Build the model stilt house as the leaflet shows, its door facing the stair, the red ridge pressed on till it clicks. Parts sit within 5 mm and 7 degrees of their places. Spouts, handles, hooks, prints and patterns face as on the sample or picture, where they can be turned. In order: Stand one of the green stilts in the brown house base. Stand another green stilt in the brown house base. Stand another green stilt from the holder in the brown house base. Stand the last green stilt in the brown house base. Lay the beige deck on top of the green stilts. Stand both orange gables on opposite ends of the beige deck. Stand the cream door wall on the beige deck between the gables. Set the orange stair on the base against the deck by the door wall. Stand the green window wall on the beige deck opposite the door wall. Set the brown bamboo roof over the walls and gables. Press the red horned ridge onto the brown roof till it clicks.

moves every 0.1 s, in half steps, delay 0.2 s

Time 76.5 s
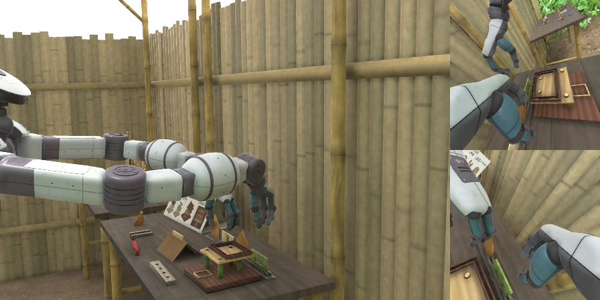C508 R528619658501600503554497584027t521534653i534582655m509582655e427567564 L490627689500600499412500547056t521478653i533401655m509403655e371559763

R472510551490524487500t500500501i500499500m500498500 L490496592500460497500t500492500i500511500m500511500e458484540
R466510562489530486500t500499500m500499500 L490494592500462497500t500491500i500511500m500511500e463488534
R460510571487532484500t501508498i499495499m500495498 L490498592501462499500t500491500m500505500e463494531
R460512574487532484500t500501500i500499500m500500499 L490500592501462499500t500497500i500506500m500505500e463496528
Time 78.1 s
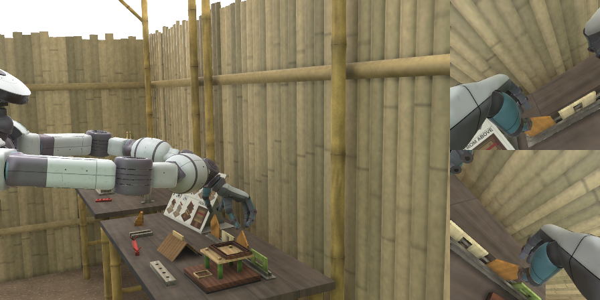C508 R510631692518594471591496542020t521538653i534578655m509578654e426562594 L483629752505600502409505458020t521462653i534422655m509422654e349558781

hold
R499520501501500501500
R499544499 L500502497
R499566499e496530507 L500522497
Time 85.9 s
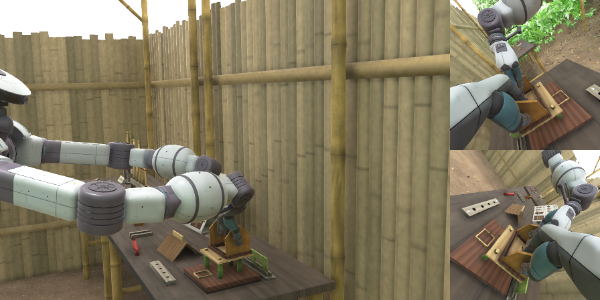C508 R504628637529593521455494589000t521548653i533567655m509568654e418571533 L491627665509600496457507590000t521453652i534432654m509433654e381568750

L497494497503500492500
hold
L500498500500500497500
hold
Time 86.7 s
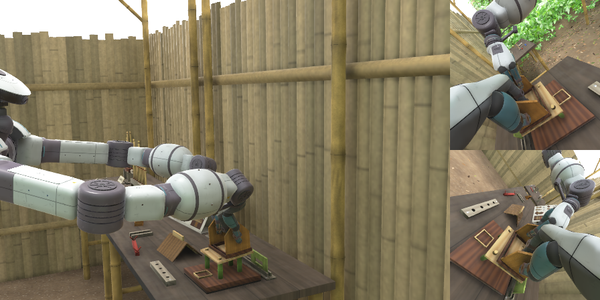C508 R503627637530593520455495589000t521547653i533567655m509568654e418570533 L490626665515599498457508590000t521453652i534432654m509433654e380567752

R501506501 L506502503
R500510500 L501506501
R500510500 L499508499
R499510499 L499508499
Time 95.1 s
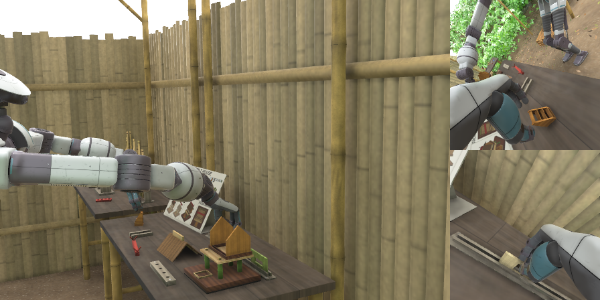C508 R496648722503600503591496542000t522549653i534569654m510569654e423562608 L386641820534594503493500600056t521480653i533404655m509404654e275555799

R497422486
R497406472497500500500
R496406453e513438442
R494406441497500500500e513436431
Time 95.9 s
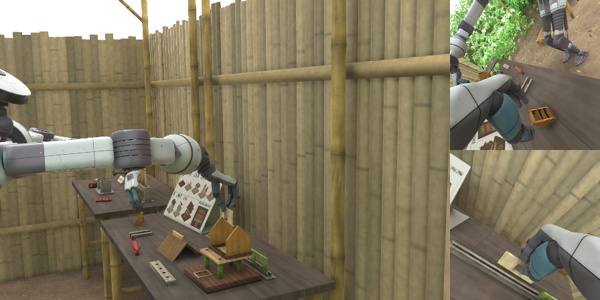C508 R494614704505600501590495543000t521549653i533569654m509569654e428539586 L386641820534594503493500600056t521480653i533404655m509404654e275555799

R489436407496498501500e494458409
R490444402494498500500e490462408
R489452398e486468404
R487464394496498501500e482470402
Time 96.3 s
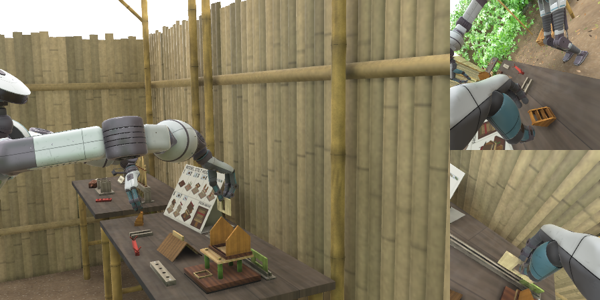C508 R492600685506600498590495544000t521549653i533569654m509569654e426530566 L386641820534594503493500600056t521480653i533404655m509404654e275555799

R489474390494498500500
R489496390494498500500
R489512395494496500500e474502407
R489542412e479514425
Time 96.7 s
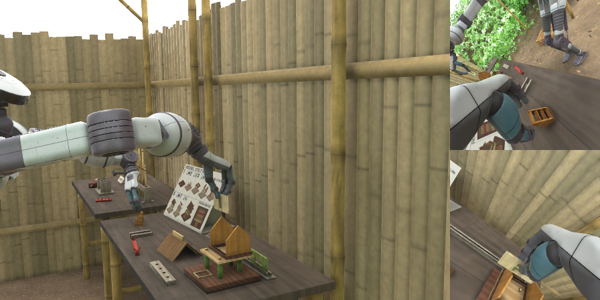C508 R489594663508600496589495545000t521549653i533569654m509569654e422526545 L386641820534594503493500600056t521480653i533404655m509404654e274556799

R493558436e486526446
R496558465e494526472
R500544486
R500526497497500500500
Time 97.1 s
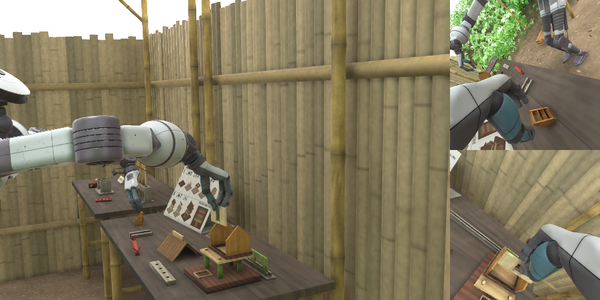C508 R487604648507600494588496547000t521549653i533569654m509569654e419530533 L386640820534594503493500600056t521480653i533404655m509404654e275555799

R499510499
hold
hold
hold
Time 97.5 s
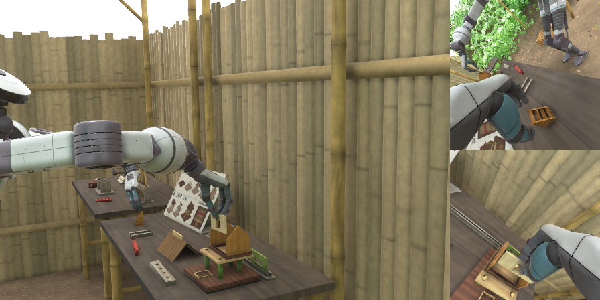C508 R487608648507599493588497547000t521549653i533569654m509569654e419532533 L386641820534594503493500600056t521480653i533404655m509404654e275555799

R501500501
hold
hold
hold
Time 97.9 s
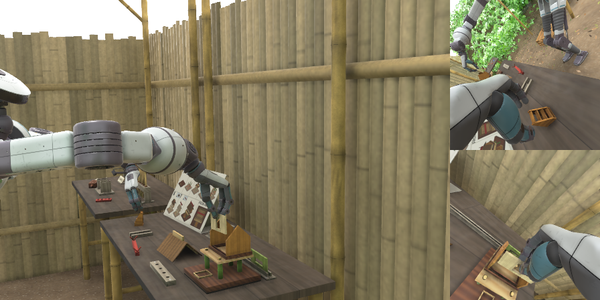C508 R487608648507599493588497547000t521549653i533569654m509569654e419532533 L386641820534594503493500600056t521480653i533404655m509404654e275555799

hold
R499500501
hold
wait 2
R499500499501498499500
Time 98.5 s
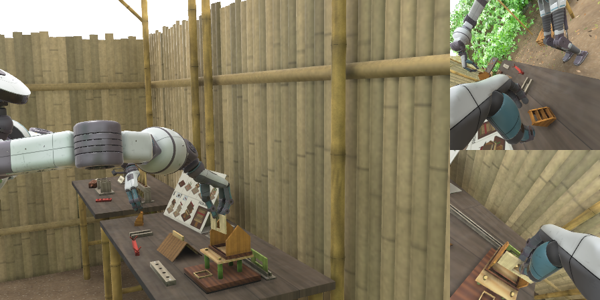C508 R487608648507599493588497547000t521549653i533569654m509569654e419532533 L386641820534594503493500600056t521480653i533404655m509404654e275555799

R497502500501498496500
R496504499501498496500
R496504499501498496500
R497506500
R499506501
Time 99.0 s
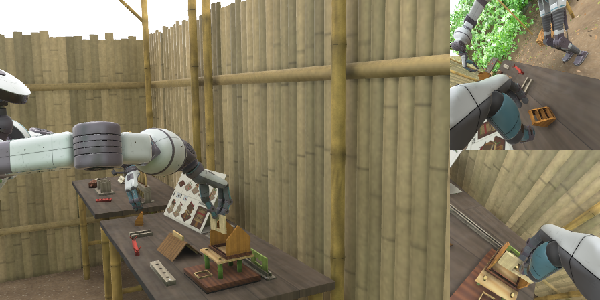C508 R487608648510599494588494548000t521549653i533569654m509569654e418533532 L386641820534594503493500600056t521480653i533404655m509404654e275555799

R500508500
R500510500
R497510503t502526490i497486495m499485493
R496508507
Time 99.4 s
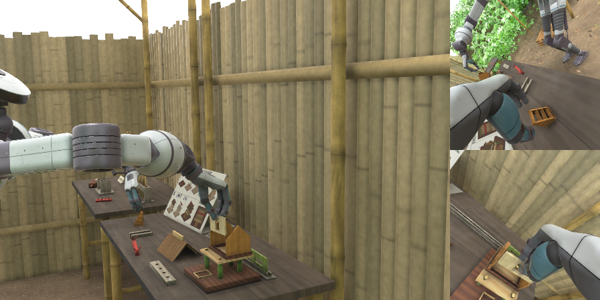C508 R486610648511599495587493548000t521549653i533569654m509569654e419534532 L386641820534594503493500600056t521480653i533404655m509404654e275555799

R499506504
R500508500503500500500
R501510496506500503500
R501512496506500503500
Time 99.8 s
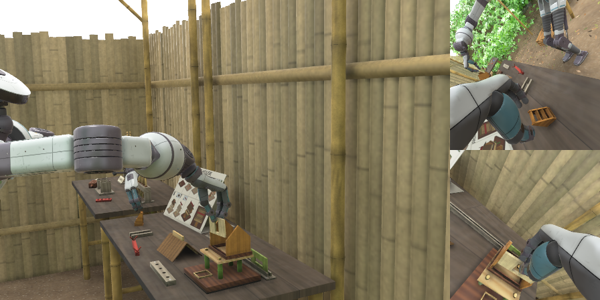C508 R486611649511599495587493548000t521548653i533569654m511568654e419535532 L386641820534594503493500600056t521480653i533404655m509404654e275555799

R503516494506500503500e497506492
R503524494
R501530496503500500500
R501534499503500500500
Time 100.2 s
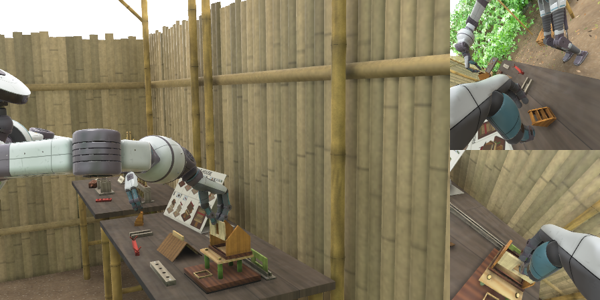C508 R486615648509600499588493548000t521548653i533569654m511568654e418537530 L386641820534594503493500600056t521480653i533404655m509404654e275555799

R501532499
R503528500
R500520500
R500512500
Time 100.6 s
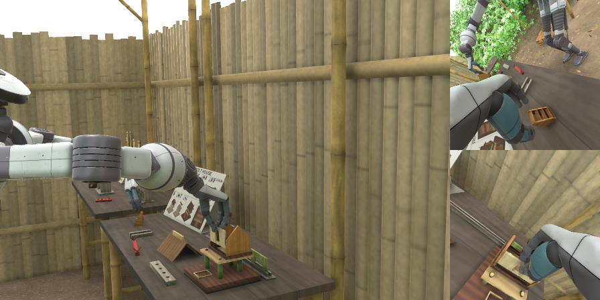C508 R487621648509600500587492548000t521548653i533569654m511568654e419541530 L386641820534594503493500600056t521480653i533404655m509404654e275555799

R500504500
hold
R500500500
hold
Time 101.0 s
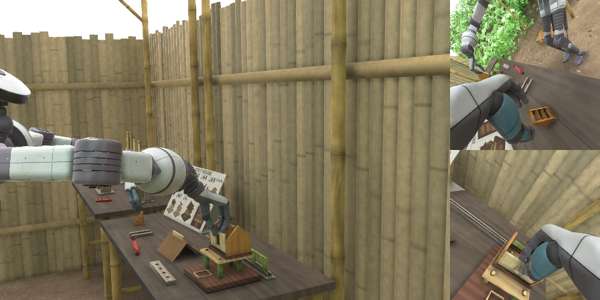C508 R487624648509600500588492548000t521548653i533569654m511568654e419542530 L386641820534594503493500600056t521480653i533404655m509404654e275555799

hold
R500500500499500501500
R501502501
R501504501499500501500
R500508500e501492504
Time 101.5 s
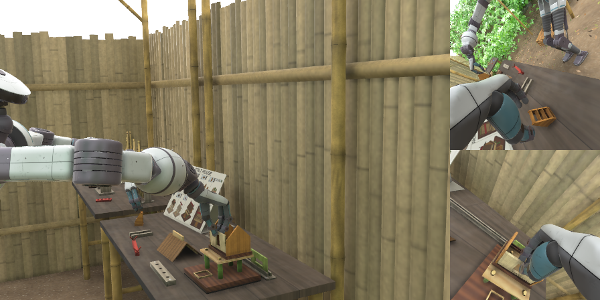C508 R487624648508600500588493548000t521548653i533569654m511568654e419542531 L386641820534594503493500600056t521480653i533404655m509404654e275555799

R500510500e501496504
R499510499
R499512499t503526489i498487495m497485492
R500512497501500501500
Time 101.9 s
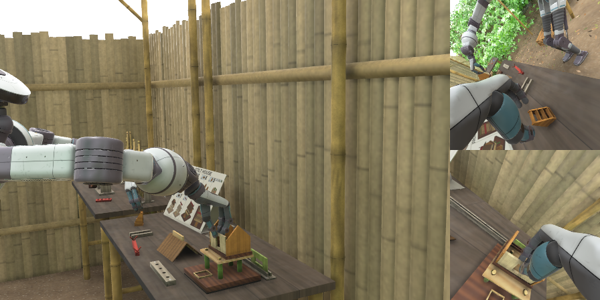C508 R487625648508600499588494548000t521548653i533569654m511568654e419542531 L386641820534594503493500600056t521480653i533404655m509404654e275555799

R503512497504500501500
R501512496506500503500
R501514496
R501514496501500501500
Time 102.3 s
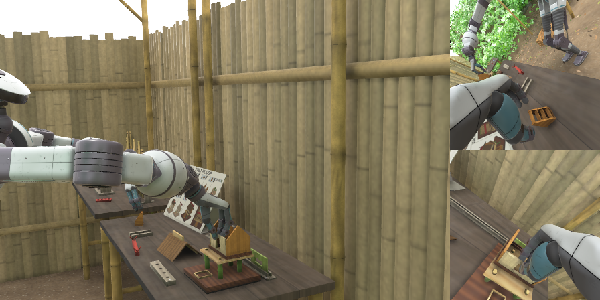C508 R487627647507600502588493548000t522548653i533569655m510568654e419544530 L385641820534594503493500600056t521480653i533404655m509404654e275555799

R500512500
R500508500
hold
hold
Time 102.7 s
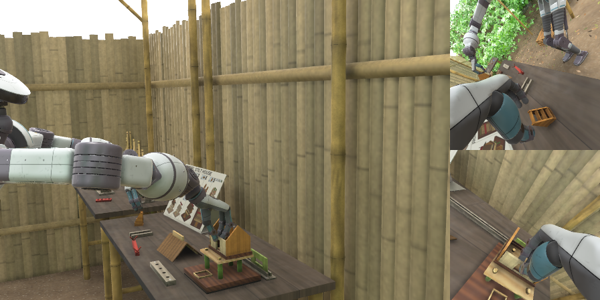C508 R487628647506600503588493548000t522548653i533569655m510568654e419545530 L386641820534594503493500600056t521480653i533404655m509404654e275555799

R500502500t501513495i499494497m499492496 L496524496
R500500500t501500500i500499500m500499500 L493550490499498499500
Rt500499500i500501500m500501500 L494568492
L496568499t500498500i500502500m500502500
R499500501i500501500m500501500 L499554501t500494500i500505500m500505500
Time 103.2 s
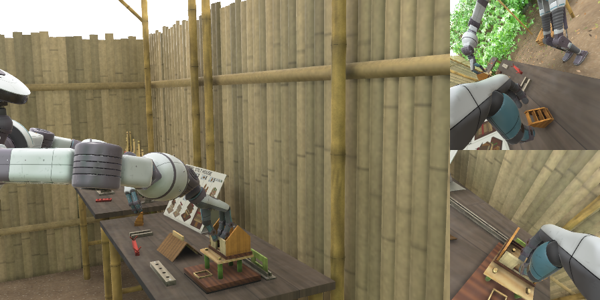C508 R487628647506600502588493548002t522546653i534570655m510569655e419544530 L385647819535594503492500600056t521480653i533404655m509404654e275557799

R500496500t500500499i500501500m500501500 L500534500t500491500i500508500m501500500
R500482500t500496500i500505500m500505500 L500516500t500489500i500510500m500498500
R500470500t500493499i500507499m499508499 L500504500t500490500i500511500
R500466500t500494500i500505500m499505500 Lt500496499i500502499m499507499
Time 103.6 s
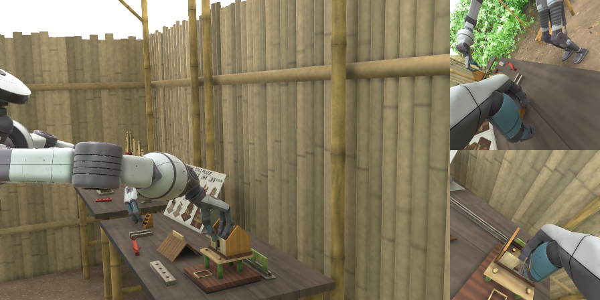C508 R487628647506600502588494548005t522546653i534571655m510571655e419544529 L384658819535594502492500600045t521474653i533410655m509406654e278559799

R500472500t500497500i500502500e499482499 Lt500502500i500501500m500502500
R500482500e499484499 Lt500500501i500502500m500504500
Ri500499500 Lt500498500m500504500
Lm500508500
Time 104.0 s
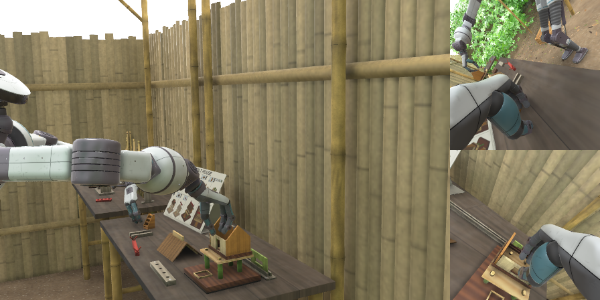C508 R487621647506600503588493548017t521539653i534577655m509577655e418541529 L384658819535594503492500600037t521469653i533415654m509408654e278560799

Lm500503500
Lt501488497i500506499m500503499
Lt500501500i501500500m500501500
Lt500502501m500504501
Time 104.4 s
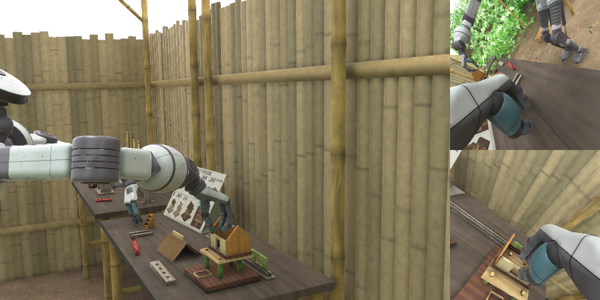C508 R487621647506600502588494548016t521539653i534576655m509577655e418540529 L384657819535594503492500600029t522465653i533419654m509414654e278560799

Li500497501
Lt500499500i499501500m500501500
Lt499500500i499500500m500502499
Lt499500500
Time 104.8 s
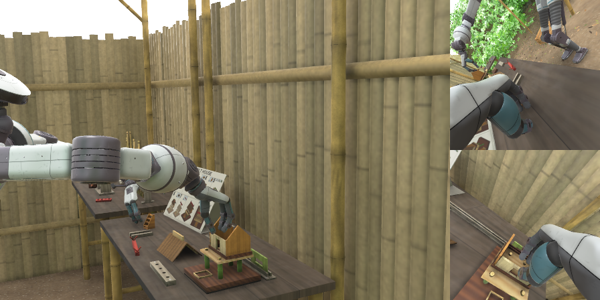C508 R487621647506600502588494548016t521539653i534576655m509577655e418540529 L384657819535594503492500600027t521465653i534419655m509417655e278560799

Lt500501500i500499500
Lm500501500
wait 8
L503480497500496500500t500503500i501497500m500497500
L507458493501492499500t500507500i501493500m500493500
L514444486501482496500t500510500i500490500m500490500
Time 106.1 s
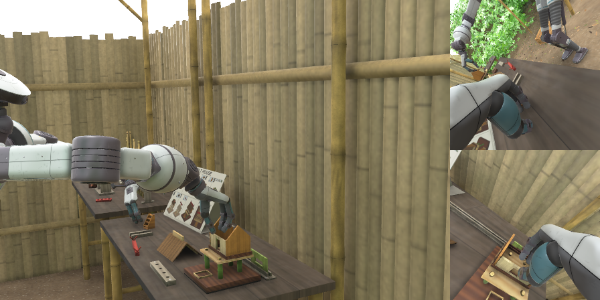C508 R487621647506600502588494548016t521539653i534576655m509577655e418541529 L384657819535594503491500600026t521465653i533419655m509419654e277559799

L520446477501474493500t500511500i500489500m500489500
L524454473500470492500t500509500i500491500m500491500
L527462473501468490500
L527474473503466492500
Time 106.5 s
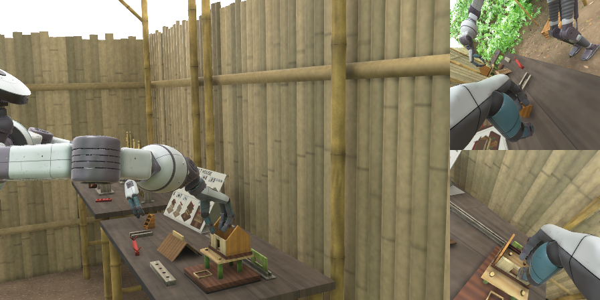C508 R487621647506600502588494548016t521539653i534576655m509577655e418540529 L388646815537592509477500597049t521476653i534407655m509407654e269553798

L527480473503466492500
L525486472504468490500
L527490470504468490500
Re499500499 L527496473504470493500e484496496
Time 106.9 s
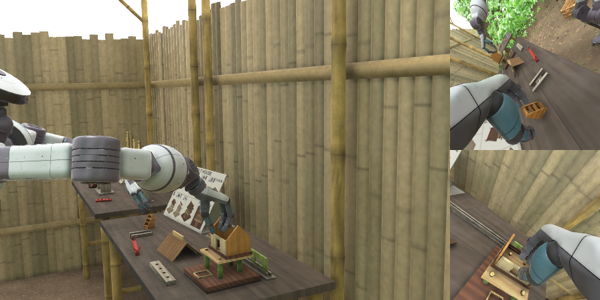C508 R487621647506600502588494548016t521539653i534576655m509577655e418540529 L394641810538590520454500589056t521480653i534404655m509404654e263549797

L524500476504472493500e490502499
L520508483504480493500
L508514489501488496500
L506510494500494497500
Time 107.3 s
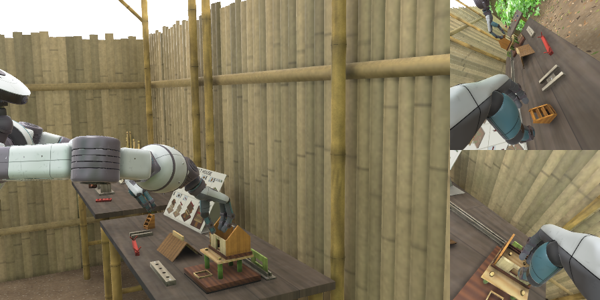C508 R487621647506600502588494548016t521539653i534576655m509577655e418541529 L399640805537587531436500577056t521480653i534404655m509404654e261548797

L501504499
hold
hold
L499524499500502500500
